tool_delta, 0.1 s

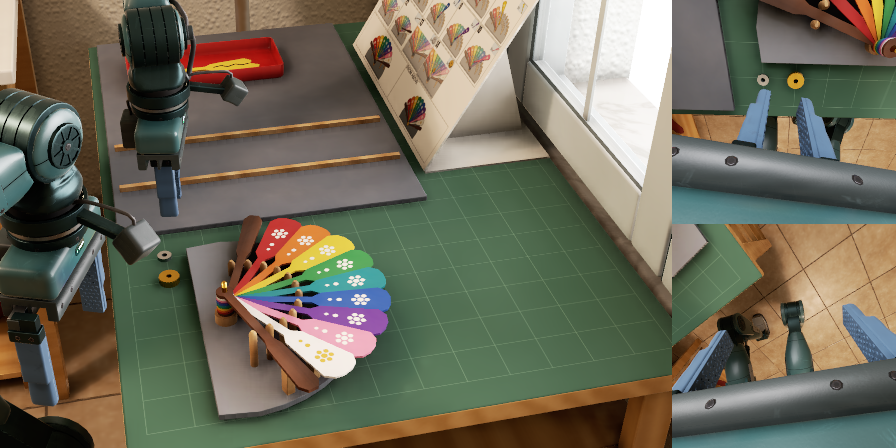R -228 611 685, 0 100 0, -15 0 -99, 110. L -194 696 1038, 1 100 0, 3 0 -100, 28. Base. Camera 808, 0 58 82, 100 0 0

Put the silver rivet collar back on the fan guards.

R500500500 L489482505501500484500 B500500500
